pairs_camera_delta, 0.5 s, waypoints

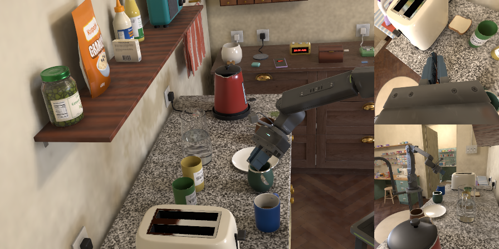R 199 112 1318, -62 79 -3, -50 -36 79, 8. Camera 972, -12 -88 -47

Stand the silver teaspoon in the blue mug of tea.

position x=+1 y=+23 z=-22 rotation rx=-2.1 ry=-3.5 rz=+1.7 grip=-8
